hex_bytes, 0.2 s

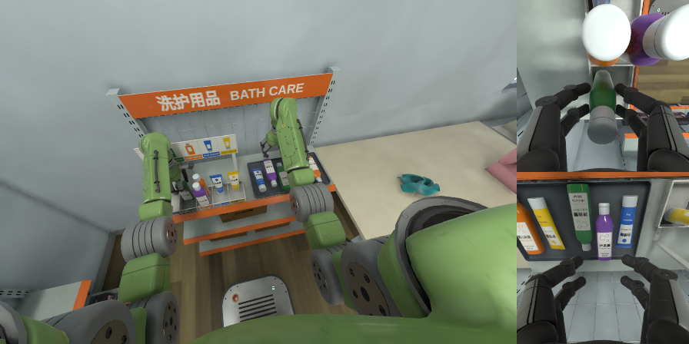R 73 584 553, -5 98 20, -98 0 -22, 55, tips 18 -36 147, 18 36 147, -18 36 147, -18 -36 147. L -344 658 410, 0 100 0, 18 0 -98, 34, tips 19 25 146, 18 -25 146, -18 -26 146, -18 25 147. Base. Camera 775, 0 80 59, 100 0 0

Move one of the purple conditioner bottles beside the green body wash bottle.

8008008008008008008F88008008008008008008008008008008008008057FB751800800800A498008358018007DB8018007D180180082E801800800800
